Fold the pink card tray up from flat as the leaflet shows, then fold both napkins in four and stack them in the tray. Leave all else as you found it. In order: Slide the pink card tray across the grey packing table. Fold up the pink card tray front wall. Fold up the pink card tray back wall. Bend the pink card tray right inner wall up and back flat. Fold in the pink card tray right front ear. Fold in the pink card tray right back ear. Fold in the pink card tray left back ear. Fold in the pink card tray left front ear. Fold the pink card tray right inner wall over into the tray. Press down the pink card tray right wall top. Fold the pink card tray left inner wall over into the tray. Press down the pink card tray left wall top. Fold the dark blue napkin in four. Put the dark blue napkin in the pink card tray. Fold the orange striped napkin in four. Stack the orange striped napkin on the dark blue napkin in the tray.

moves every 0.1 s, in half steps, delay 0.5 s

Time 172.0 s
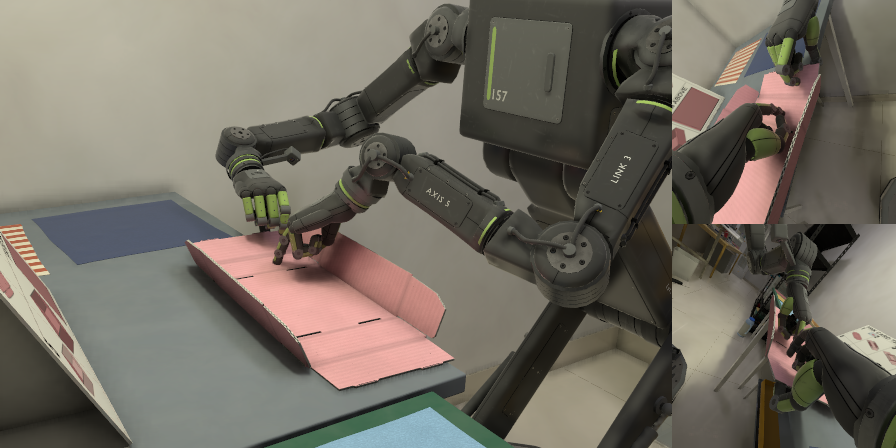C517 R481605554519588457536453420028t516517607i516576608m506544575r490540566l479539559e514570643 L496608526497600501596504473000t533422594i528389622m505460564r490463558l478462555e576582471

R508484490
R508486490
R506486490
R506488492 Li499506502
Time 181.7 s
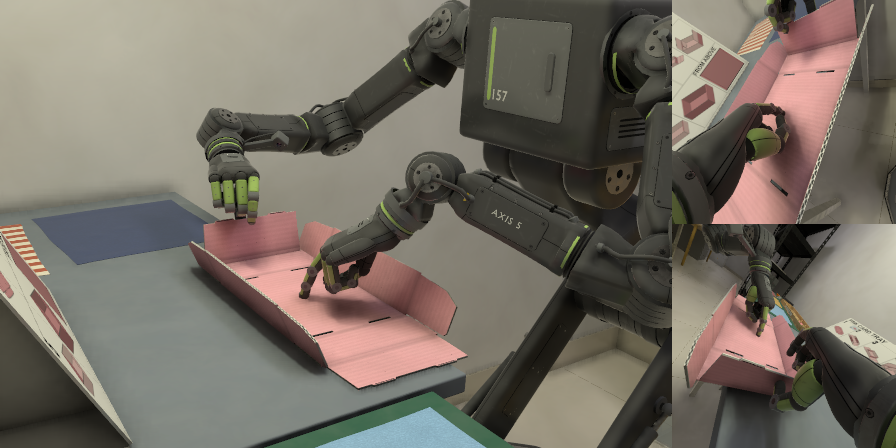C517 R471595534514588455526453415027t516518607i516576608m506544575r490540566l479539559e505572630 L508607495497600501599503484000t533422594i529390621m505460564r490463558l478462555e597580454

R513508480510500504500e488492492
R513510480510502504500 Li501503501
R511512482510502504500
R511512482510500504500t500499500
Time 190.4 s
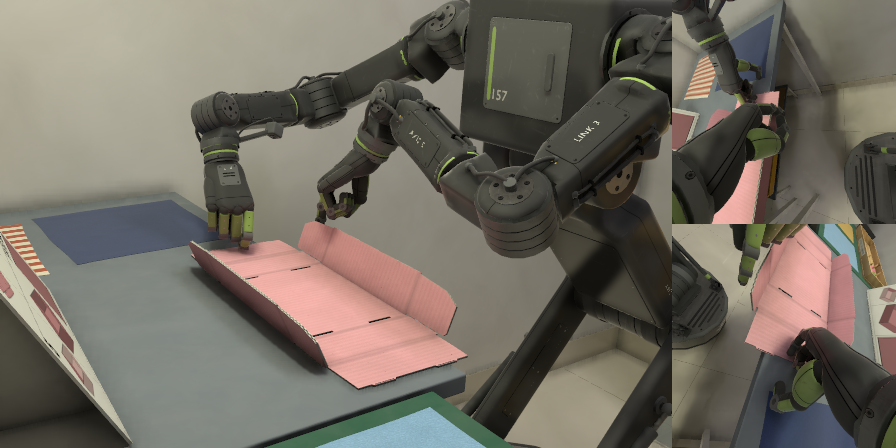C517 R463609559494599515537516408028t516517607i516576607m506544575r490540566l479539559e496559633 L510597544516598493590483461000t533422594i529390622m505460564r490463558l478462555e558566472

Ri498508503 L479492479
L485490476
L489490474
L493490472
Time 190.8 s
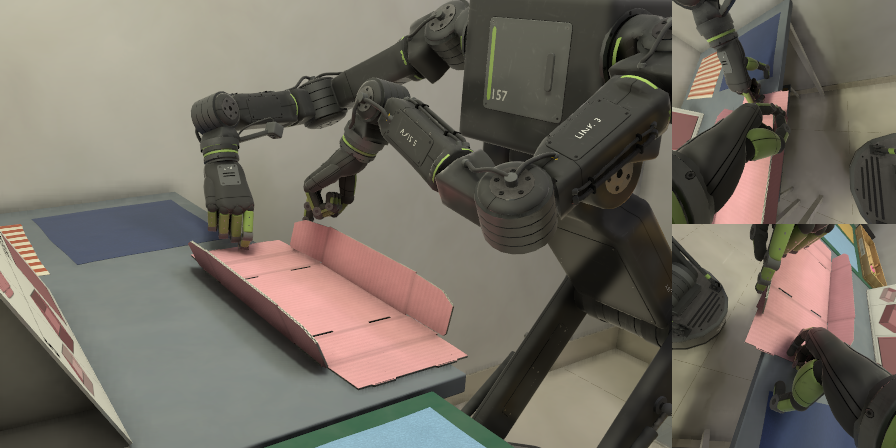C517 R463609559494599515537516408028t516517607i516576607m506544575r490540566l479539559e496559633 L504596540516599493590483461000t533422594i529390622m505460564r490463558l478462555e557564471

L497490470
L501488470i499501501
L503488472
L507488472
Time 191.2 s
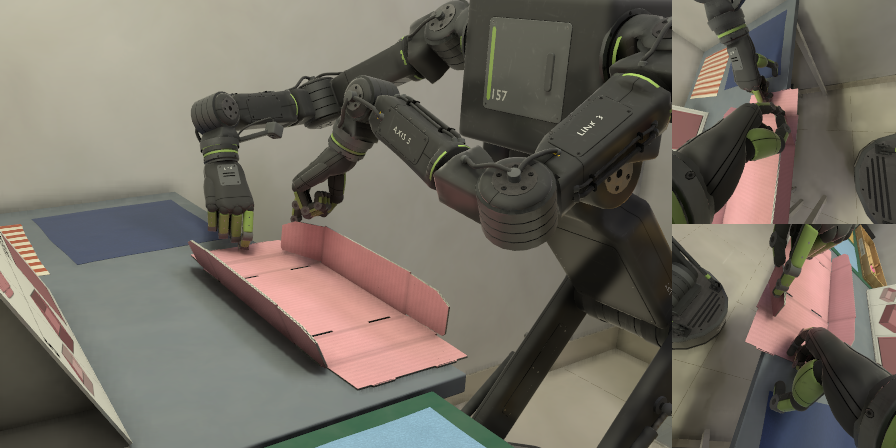C517 R463609559494599515537516408028t516517607i516576607m506544575r490540566l479539559e496559633 L500594536516599493590483461000t533422594i529390621m505460564r490463558l478462555e557563470

Ri498508504 L511490474
L515492474i499502500
L517492475
L517494475
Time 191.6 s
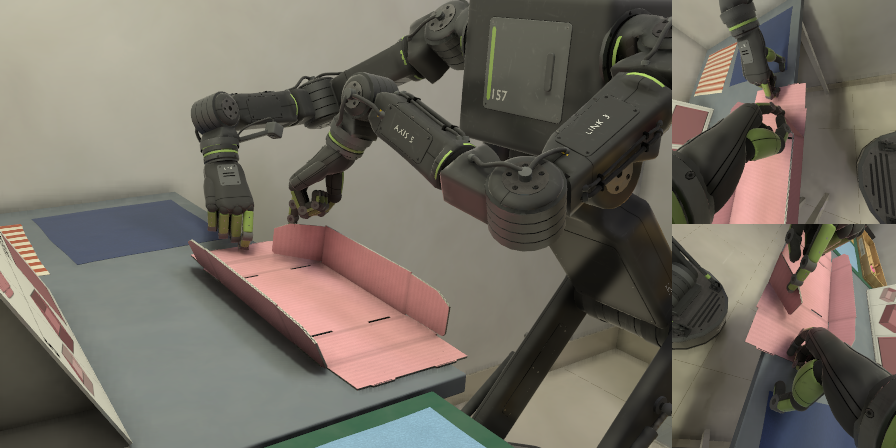C517 R463609559494599515537516408028t516517607i516576607m506544575r490540566l479539559e496559633 L500592530516599493590483461000t533422594i529389621m505460564r490463558l478462555e559561466

L519496477i500501501
L521498477i500502501
L521498479i500502501
L523500481
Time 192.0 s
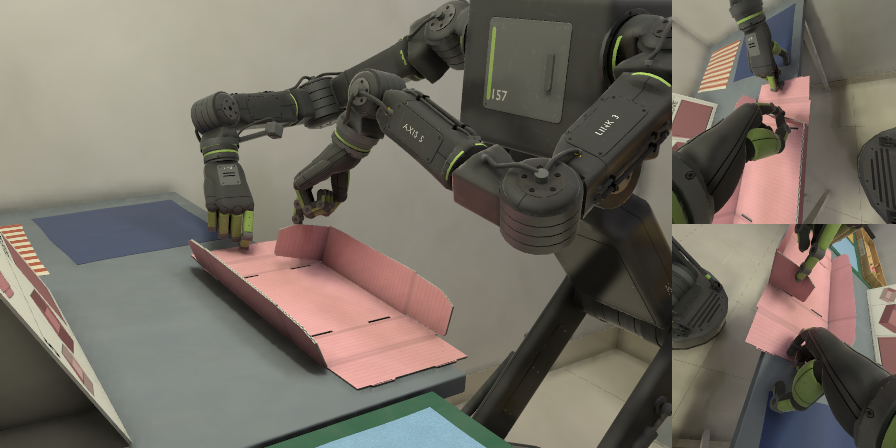C517 R463609559494599515537516408028t516517607i516576607m506544575r490540566l479539559e496559633 L502590524515599493590483461000t533422594i528390621m505460564r490463558l478462555e562561462

R502510500 L526502483
L528504485
L528506487
L528506489
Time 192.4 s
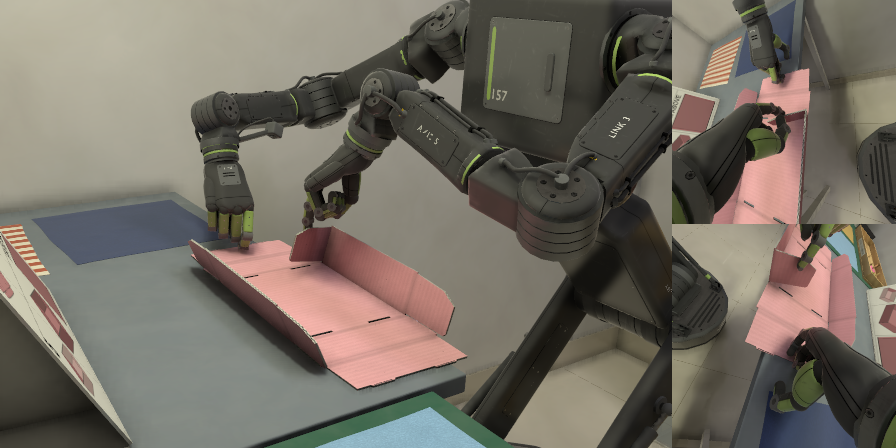C517 R463609559494599515537516408028t516517607i516576608m506544575r490540566l479539559e496559633 L506590520515599493591483461000t533422594i529390621m505460564r490463558l478462555e566561457

L528508493
L526510495
L520508497i500501500
L512502498
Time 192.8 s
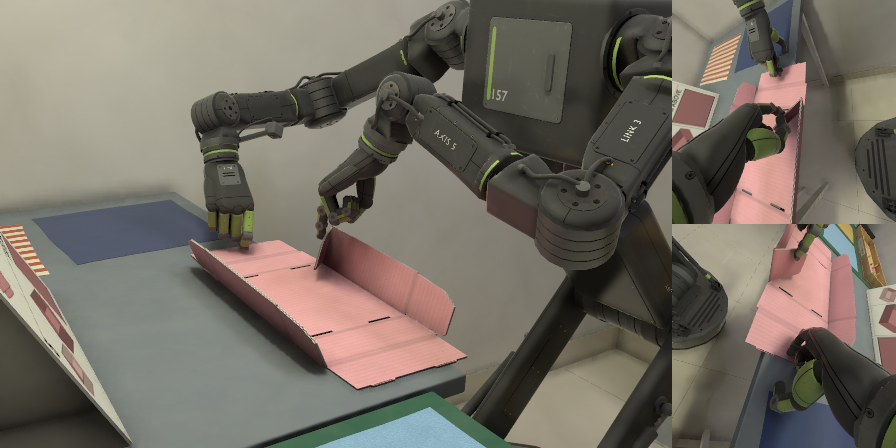C517 R463609559494599515537516408028t516517607i516576608m506544575r490540566l479539559e497559633 L512590516515599493590483461000t533422594i529390621m505460564r490463558l478462555e570562453

L506500498
Ri498509503
Li500501501
hold
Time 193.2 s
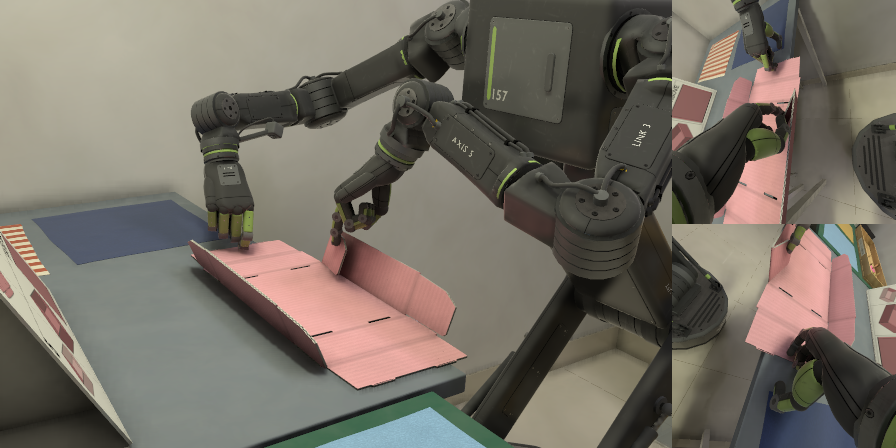C517 R463609559494599515537516408028t516517607i516576608m506544575r490540566l479539559e497559633 L517592515515599493591483461000t533422594i529391621m505460564r490463558l478462555e575564451

hold
hold
L500500496
hold
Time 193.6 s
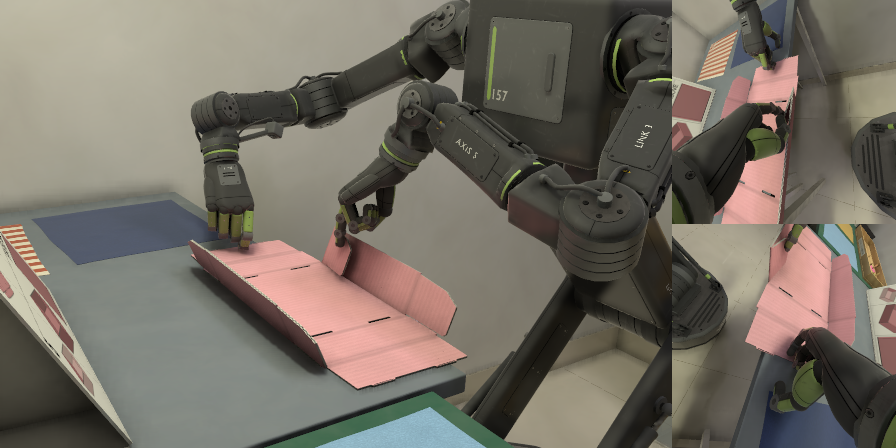C517 R463609559494599515537516408028t516517607i516576607m506544575r490540566l479539559e497559633 L518593515515599493591483461000t533422594i529390621m505460564r490463558l478462555e576564451

hold
Ri498508503 Li500500499
hold
hold
L494494498i500501501
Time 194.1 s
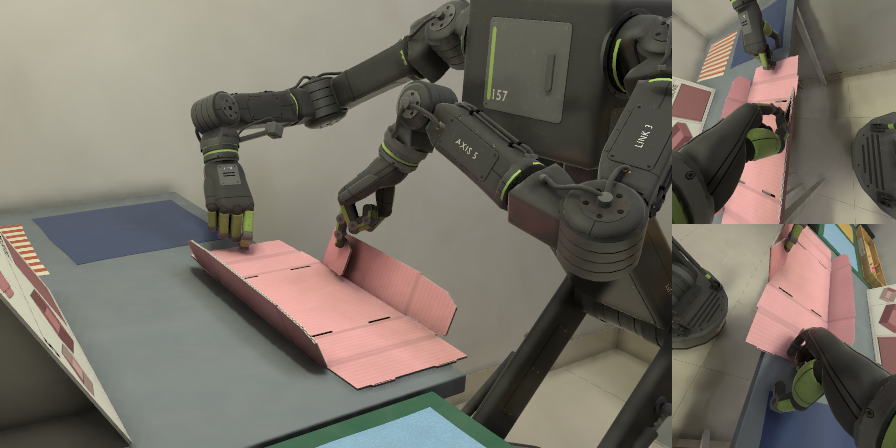C517 R463609559494599515537516408028t516517607i516577607m506544575r490540566l479539559e497559633 L518593515516599493591483461000t533422594i529391622m505460564r490463558l478462555e576564450

L484488498i500500501
L474482497i500501501e478482503
L466478497
L460470503i501500500
L456462509
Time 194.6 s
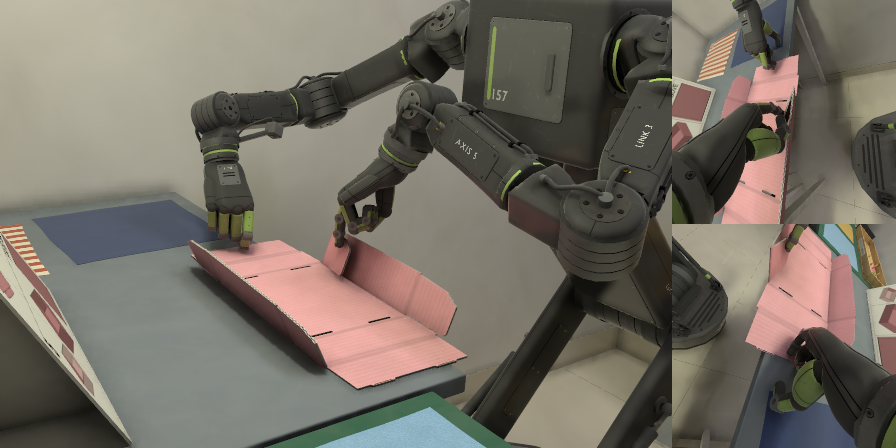C517 R463609559494599515537516408028t516517607i516576607m506544575r490540566l479539559e497559633 L518593515516599493591483461000t533422594i529390621m505460564r490463558l478462555e576564450

L452460511
L448464510
L434478500i499500500
L420494490
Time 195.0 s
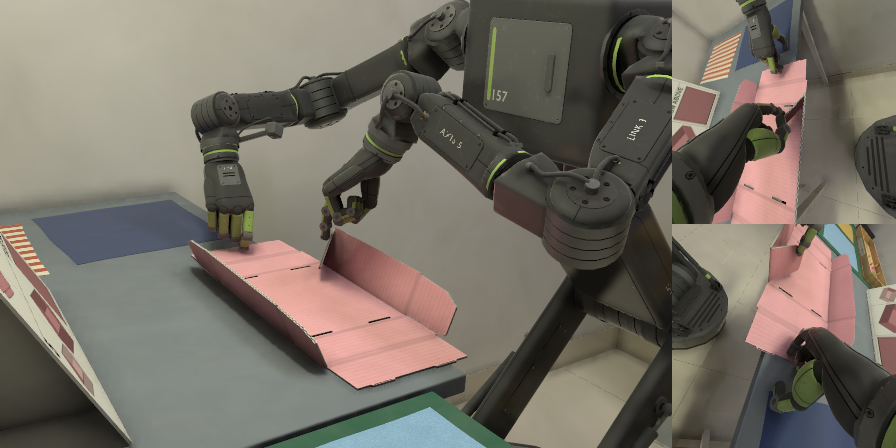C517 R463609559494599515537516408028t516517607i516576607m506544575r490540566l479539559e497559633 L511589514516599493590483461000t533422594i528390622m505460564r490463558l478462555e572561451

L414502487
L414504487
Ri498508504 L414502487
L412502487e461468543
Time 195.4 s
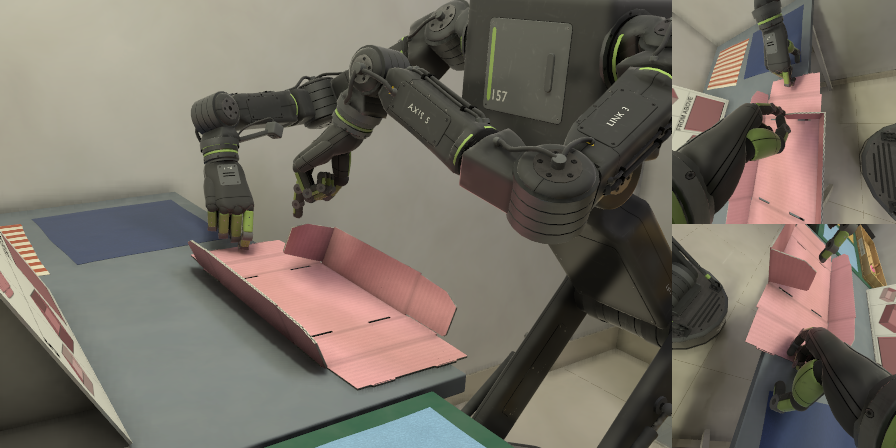C517 R463609559494599515537516408028t516517607i516577607m506544575r490540566l479539559e497559633 L500581517516598493590483461000t533422594i529390622m505460564r490463558l478462555e563556456

L414504489e459450541
L418510488e457438543
L428528488e465452547
L444548490e471474551
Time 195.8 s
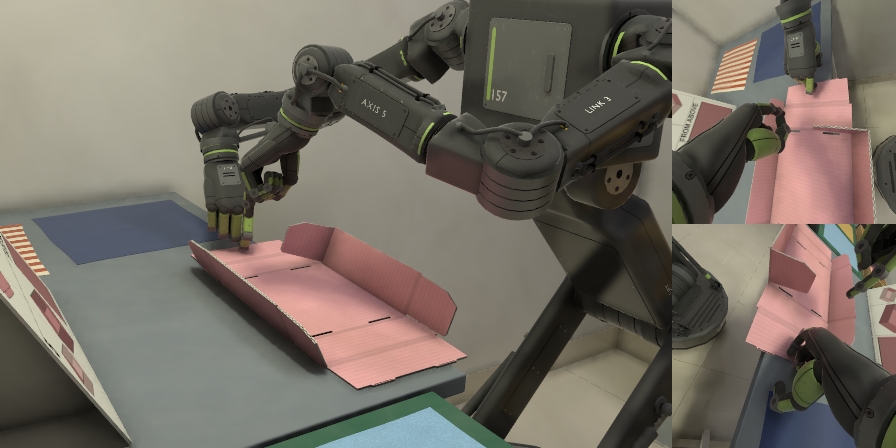C517 R463609559494599515537516408028t516517607i516576607m506544575r490540566l479539559e497559633 L481582514517598493590482461000t533422594i528390622m505460564r490463558l478462555e555551463

L472552497e487494532
L498544502e498504506
L508534504e504508496
L508524502e502506496
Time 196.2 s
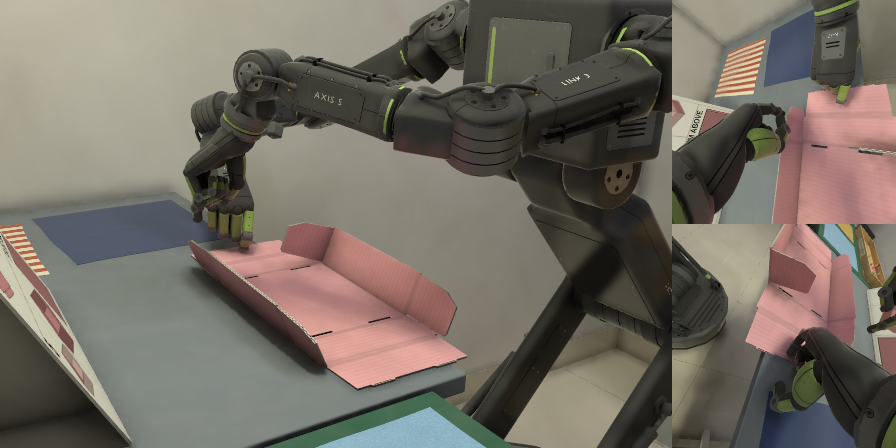C517 R463609559494599515537516408028t516517607i516576608m506544575r490540566l479539559e497559633 L463584512517598493590482461000t533422594i528390622m505460564r490463558l478462555e546541473

L504512502
hold
L502498500
hold
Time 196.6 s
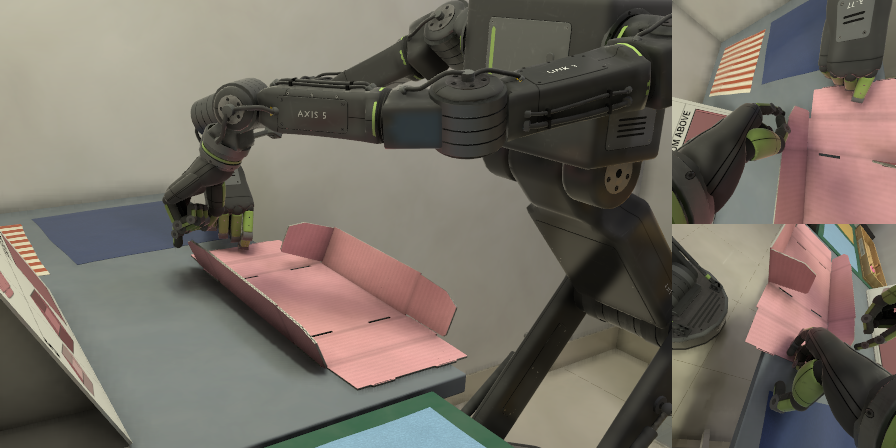C517 R463609559494599515537516408028t516517607i516576608m506544575r490540566l479539559e496559633 L458594512516598493590482461000t533422594i528390622m505460564r490463558l478462555e542538479

Ri498509503 L504498500
L508498502
L514498506
L520496509
L526496513
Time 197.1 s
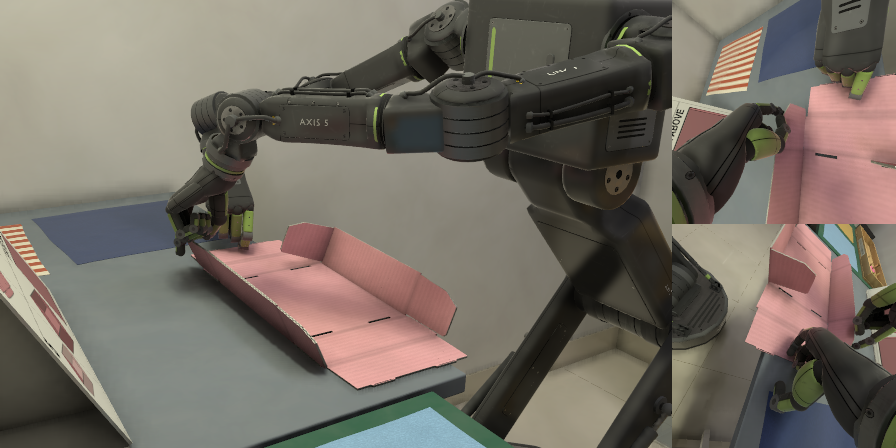C517 R463609559494599515537516408028t516517607i516576608m506544575r490540566l479539559e496560633 L458597512516599493590483461000t533422594i528390622m505460564r490463558l478462555e542539479

L528496515
L528496515i501501500
L530494515i501501500
L530494511
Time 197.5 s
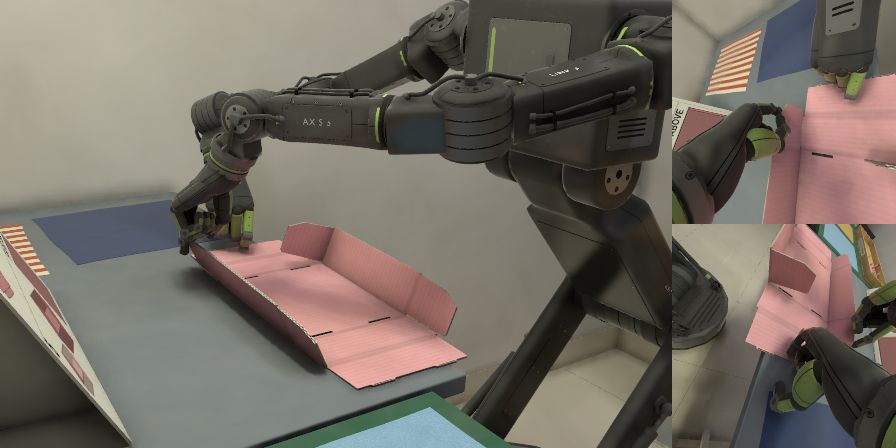C517 R463609559494599515537516408028t516517607i516576607m506544575r490540566l479539559e496560633 L460596513516599493590483461000t533422594i528390622m505460564r490463558l478462555e543539477

L530492509
L530492503
L532490499i501501500
L532488495
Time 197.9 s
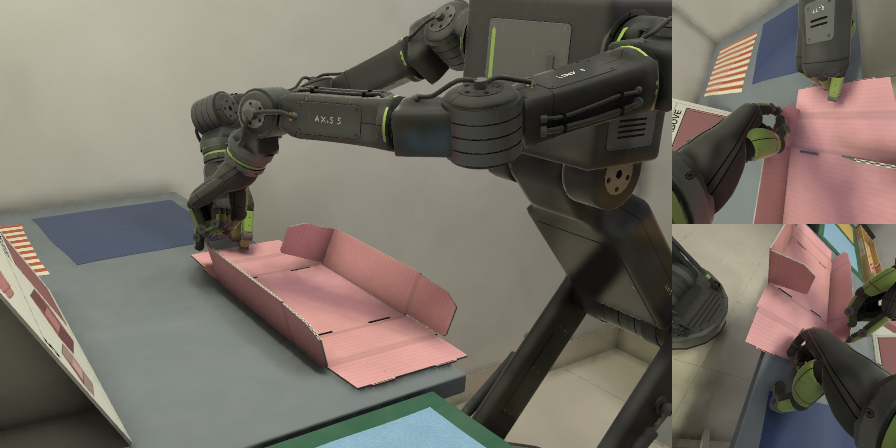C517 R463609559494599515537516408028t516517607i516576607m506544575r490540566l479539559e496560633 L466596516515599493591483461000t533422594i528390621m505460564r490463558l478462555e545539473

L528488489
L526488485e513490476
L525488481i500501501e513490476
L523488479i500502501e515494476
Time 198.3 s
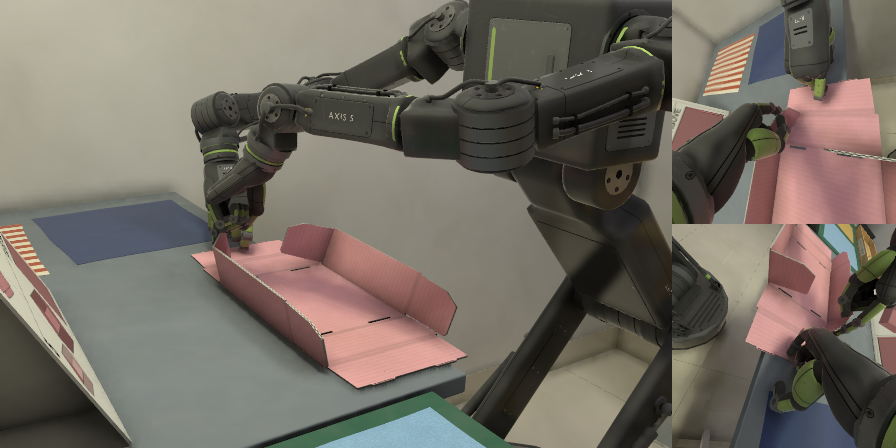C517 R463609559494599515537516408028t516517607i516576607m506544575r490540566l479539559e496560633 L472594518515599493591483461000t533422594i529390621m505460564r490463558l478462555e548539468

L519490477i500501501e515496478
L517490473e515494478
L517492473
L515494472
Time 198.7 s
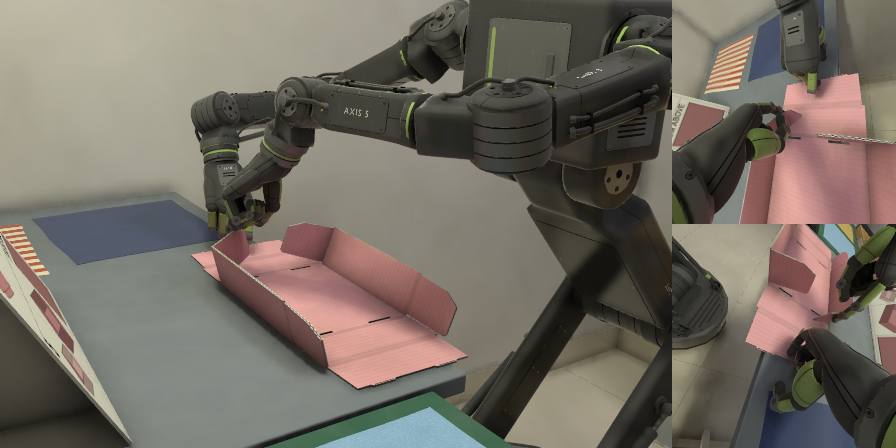C517 R463609559494599515537516408028t516517607i516577607m506544575r490540566l479539559e496559633 L478592516515599493590483461000t533422594i529390621m505460564r490463558l478462555e551538462

L513496470i499501500
L511498470
Ri498508504 L507500470
L505502470i499502501
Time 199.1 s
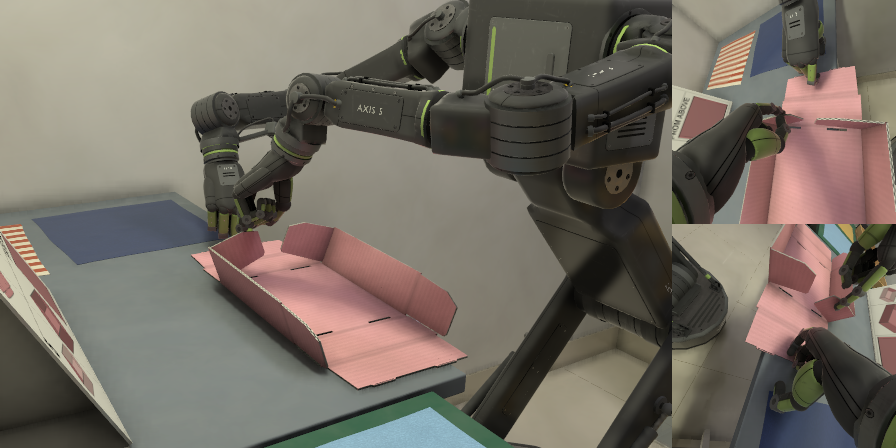C517 R463609559494599515537516408028t516517607i516576607m506544575r490540566l479539559e497559633 L482590511515599493590483461000t533422594i530390621m505460564r490463558l478462555e554537457

L503502468
L499504468
L497506468
L495508472
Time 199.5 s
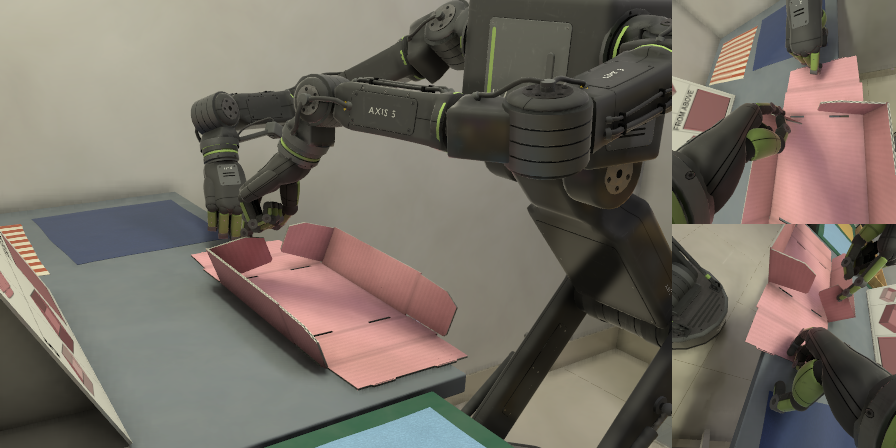C517 R463609559494599515537516408028t516517607i516576607m506544575r490540566l479539559e497559633 L484590505515599493590483461000t533422594i529390621m505460564r490463558l478462555e558537452

L495506478
L496506484
L498502490
Li500500499
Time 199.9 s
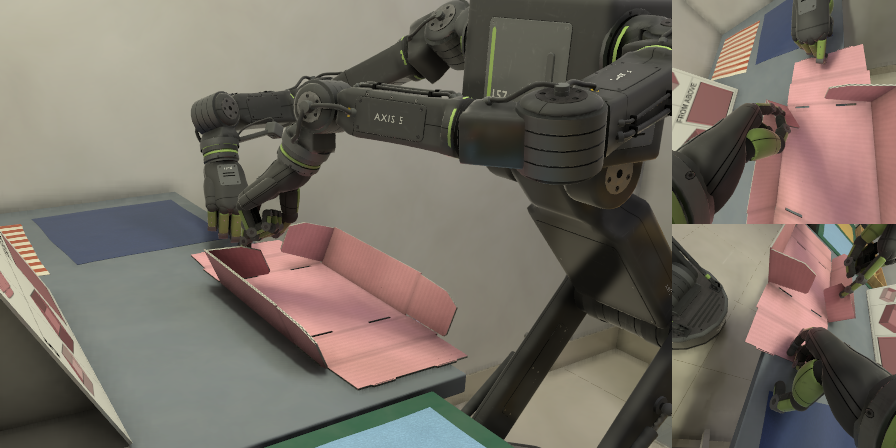C517 R463609559494599515537516408028t516517607i516576608m506544575r490540566l479539559e497559633 L484591498515599493590483461000t533422594i529391622m505460564r490463558l478462555e561538449

hold
hold
Li499499500
hold
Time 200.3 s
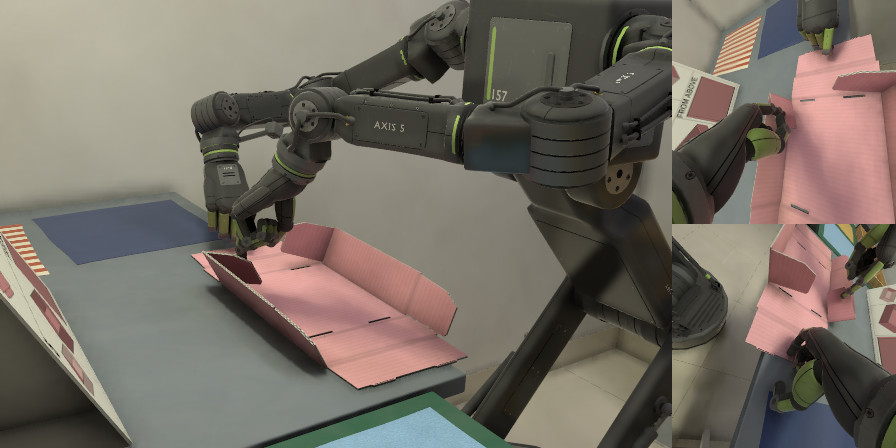C517 R463609559494599515537516408028t516517607i516576608m506544575r490540566l479539559e497559633 L483592494516599493590483461000t533422594i529391622m505460564r490463558l478462555e562538449

L506496502
L510490504
L518484507
L524478511i500501501
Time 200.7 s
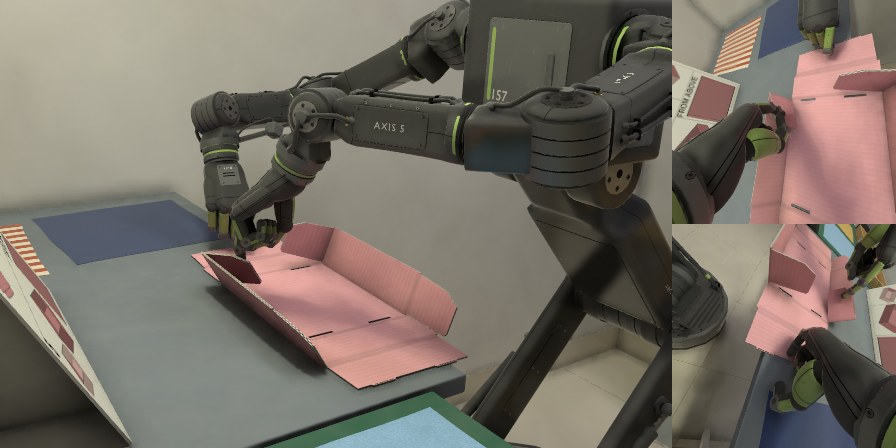C517 R463609559494599515537516408028t516517607i516576608m506544575r490540566l479539559e497559633 L483592494516599493590483461000t533422594i529391621m505460564r490463558l478462555e562538449

Ri498509503 L528468505
L526458489500504498500e513472482
L523458469500506500500
L521470449500508500500
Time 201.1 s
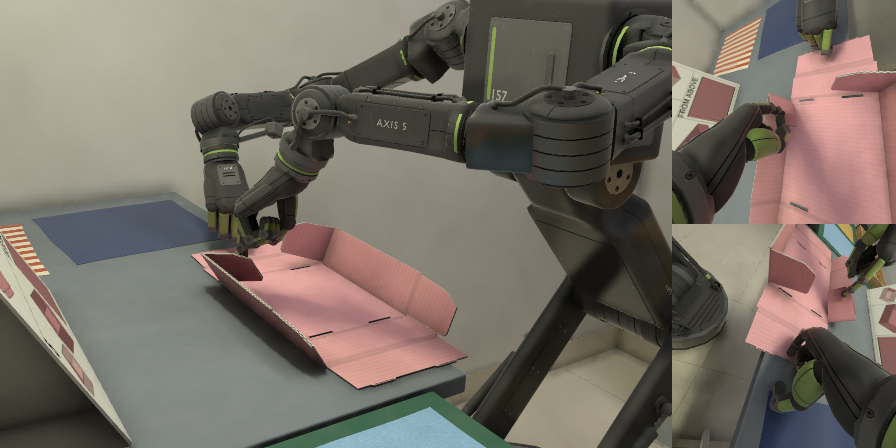C517 R463609559494599515537516408028t516517607i516576608m506544575r490540566l479539559e497559633 L484591494515599493590483461000t533422594i528390621m505460564r490463558l478462555e562538448

L518484433500508500500i500499499
L516494422502510500500
L516502416502510498500
L515502414500510500500
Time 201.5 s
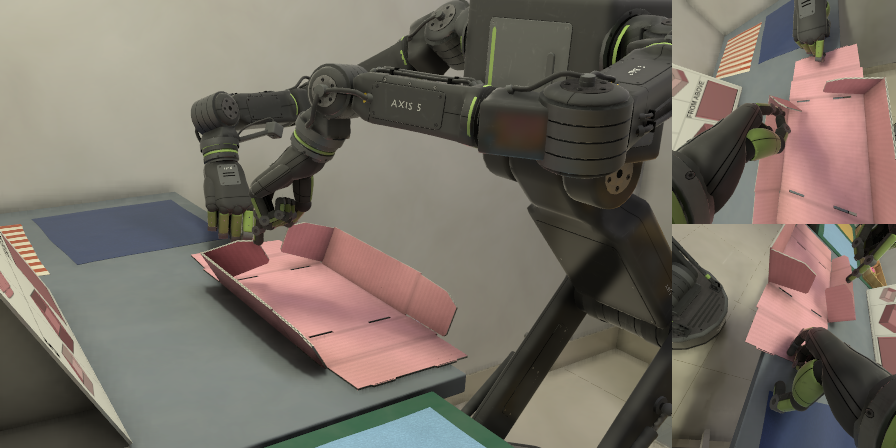C517 R463609559494599515537516408028t516517607i516577607m506544575r490540566l479539559e497559633 L489584494515599493590483459000t533422594i528391622m505460564r490463558l478462555e565535445

L515502414500508500500
Ri498508504 L515502412500508500500
L515504414500510500500e524498487
L515502414500510500500e520496489
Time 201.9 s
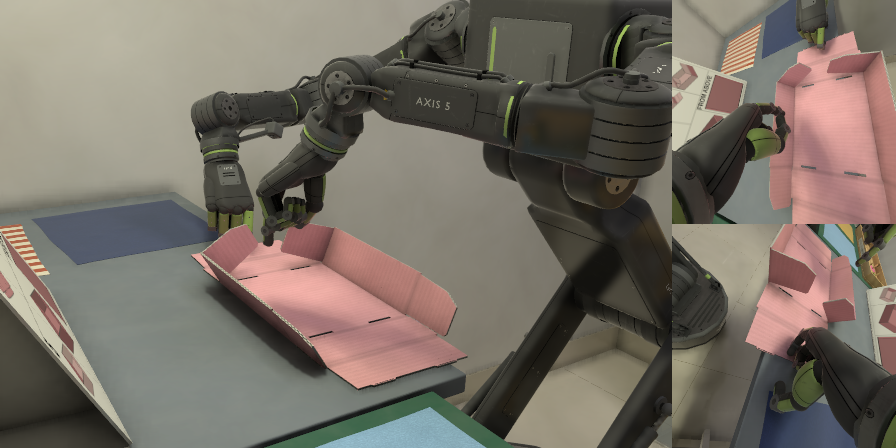C517 R463609559494599515537516408028t516517607i516577607m506544575r490540566l479539559e497559633 L493581479515599492587483453000t533422594i528390621m505460564r490463558l478462555e573533439

L514502416498508500500e518496491
L514508416498508500500
L512522424500506500500
L506540438
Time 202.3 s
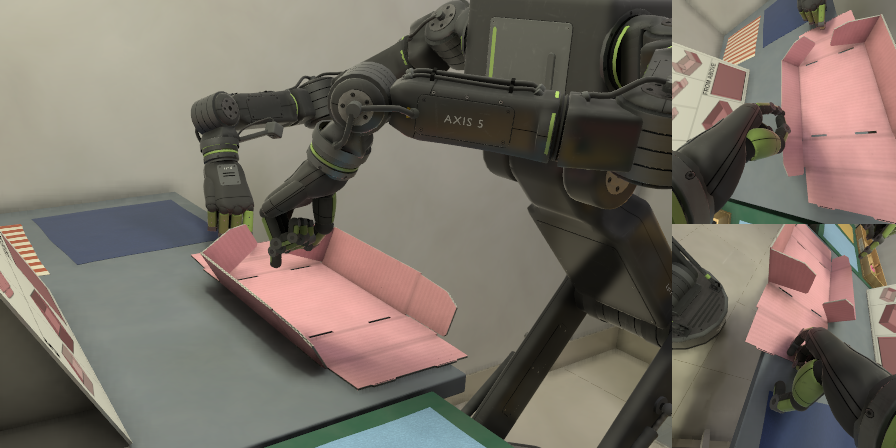C517 R463609559494599515537516408028t516517607i516576607m506544575r490540566l479539559e497559633 L497582460514599491583483447000t533422594i528390621m505460564r490463558l478462555e580534435

L505548460
Ri498509503 L508546484
L510536500
L508526504
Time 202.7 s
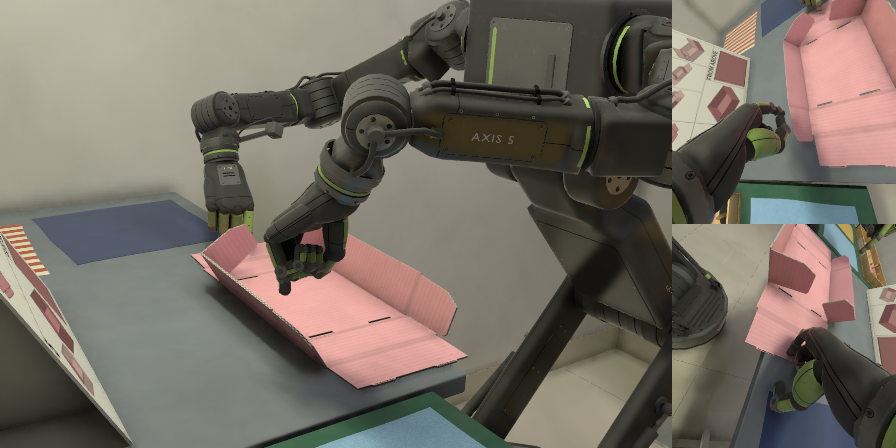C517 R463609559494599515537516408028t516517607i516576608m506544575r490540566l479539559e497559633 L500584441514599490580483442000t533422594i528390621m505460564r490463558l478462555e584534433

L506516504
Ri498509503
hold
hold
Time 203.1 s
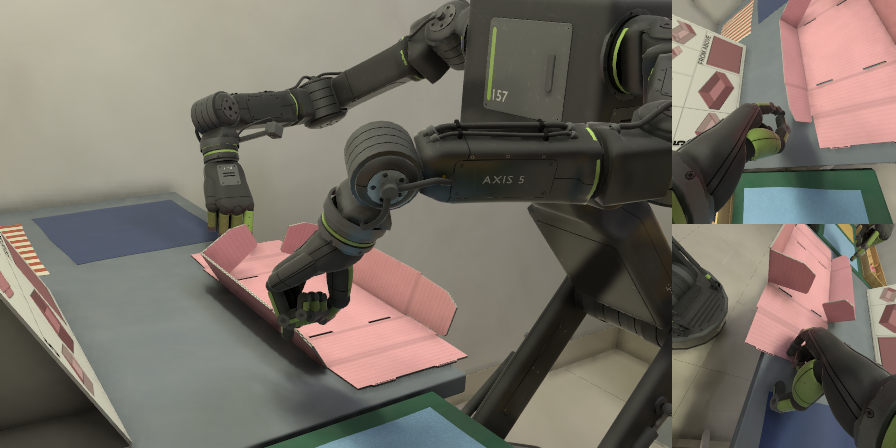C517 R463609559494599515537516408028t516517607i516576608m506544575r490540566l479539559e497559633 L501594434514599490580483442000t533422594i528390621m505460564r490463558l478462555e585538433

hold
hold
L500496502
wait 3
L504502504
L510506508
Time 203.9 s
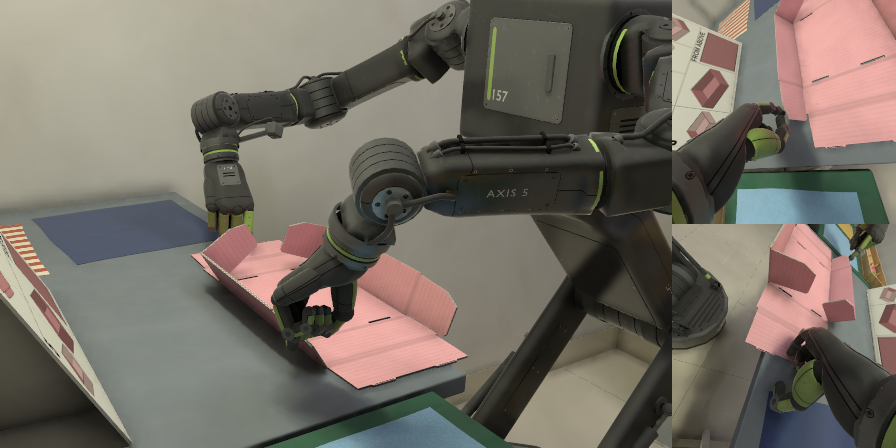C517 R463609559494599515537516408028t516517607i516576607m506544575r490540566l479539559e497559633 L502597435514599490580483442000t533422594i528390621m505460564r490463558l478462555e586540433

L516502512
Ri498510503 L522496513
L524492513
L526492513500502500500i501501501e524490489
L526492515i502501501
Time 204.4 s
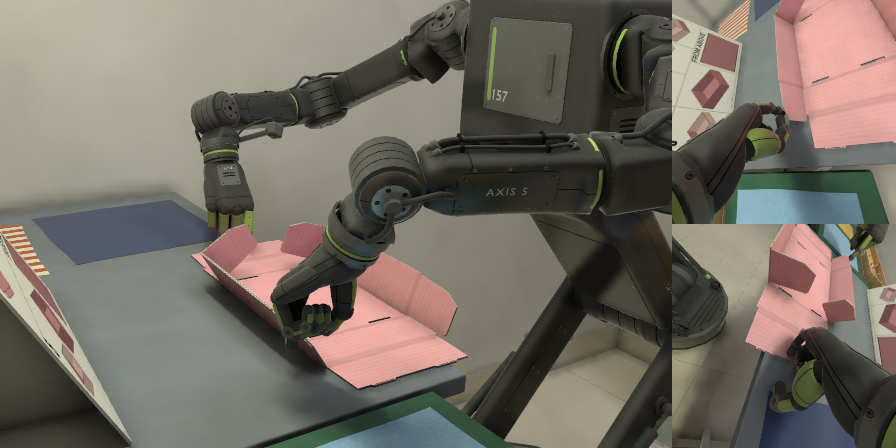C517 R463609559494599515537516408028t516517607i516576607m506544575r490540566l479539559e497559633 L502597435514599490580483442000t533422594i528390621m505460564r490463558l478462555e586540433

L527494517
Ri498508504 L525494519
L521494521i501499499
L517492526
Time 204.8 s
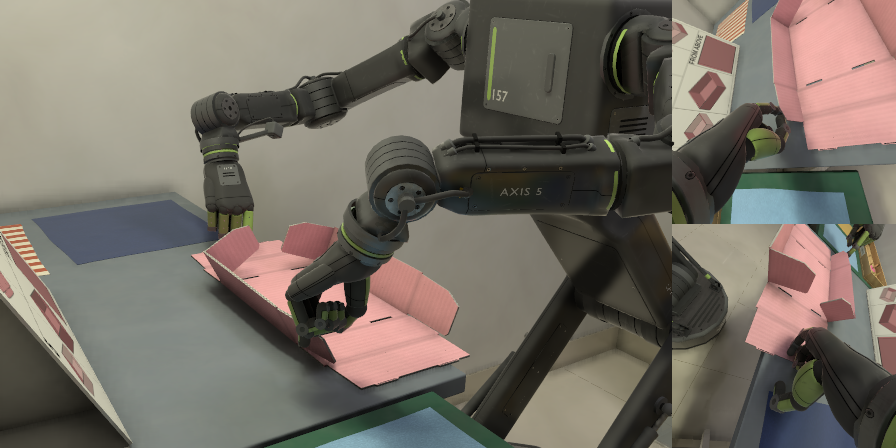C517 R463609559494599515537516408028t516517607i516577607m506544575r490540566l479539559e497559633 L506596438514599490580483442000t533422594i528390621m505460564r490463558l478462555e591540432

L513490528
Ri498508503 L509488528
L505488528
Ri498507503 L501488528
